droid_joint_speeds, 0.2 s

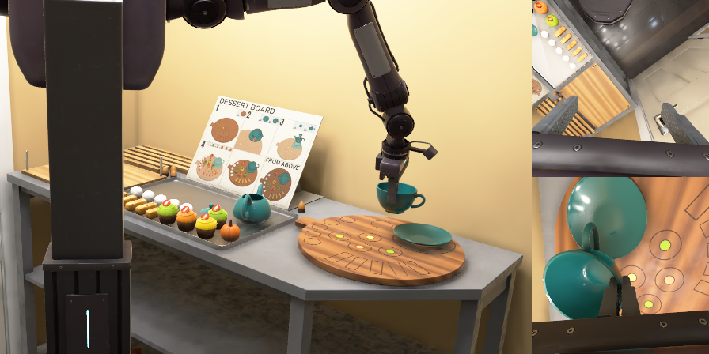R joints 30 103 -102 76 -9 20 26, 158 -725 140, 16 -10 -98, -82 54 -19, 3. L joints 149 19 -138 83 -81 56 134, 512 188 592, 0 0 -100, 0 100 0, 110. Torso joints 910. Base. Camera -1384 -116 665, 94 -17 -29, -16 -99 5

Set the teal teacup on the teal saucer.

[-0.08, -0.40, -0.59, -0.94, 0.72, 0.58, 0.34, 1.00, 0.00, 0.00, 0.00, 0.00, 0.00, 0.00, 0.00, 0.00, 0.000, 0.000, 0.000, 0.00]
